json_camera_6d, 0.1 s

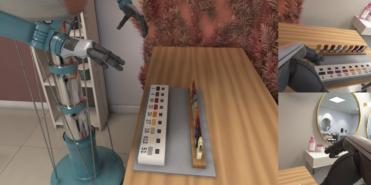R -77 -78 667, 77 48 42, 46 4 -89, 96, tips 15 -12 123, 21 106 124, 4 106 125. L -32 -280 1068, -21 92 -32, -97 -24 -5, 96, tips 15 12 123, 21 -106 124, 4 -106 125. Base. Camera 620, -3 -84 -53
{"right": {"position": [-0.077, -0.078, 0.667], "rotation": [0.446, -0.875, 0.189, 0.461, 0.043, -0.887], "gripper": 0.096, "thumb": [0.015, -0.012, 0.123], "index": [0.021, 0.106, 0.124], "middle": [0.004, 0.106, 0.125]}, "left": {"position": [-0.032, -0.280, 1.068], "rotation": [0.128, -0.296, -0.946, -0.968, -0.244, -0.055], "gripper": 0.096, "thumb": [0.015, 0.012, 0.123], "index": [0.021, -0.106, 0.124], "middle": [0.004, -0.106, 0.125]}, "base": [0.000, 0.000, 0.000]}

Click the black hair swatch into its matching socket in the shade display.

{"right": {"position": [-0.077, -0.077, 0.668], "rotation": [0.446, -0.875, 0.190, 0.461, 0.043, -0.887], "gripper": 0.096, "thumb": [0.015, -0.012, 0.123], "index": [0.021, 0.106, 0.124], "middle": [0.004, 0.106, 0.125]}, "left": {"position": [-0.032, -0.280, 1.069], "rotation": [0.128, -0.296, -0.946, -0.968, -0.244, -0.055], "gripper": 0.096, "thumb": [0.015, 0.012, 0.123], "index": [0.021, -0.106, 0.124], "middle": [0.004, -0.106, 0.125]}, "base": [0.000, 0.000, 0.000]}
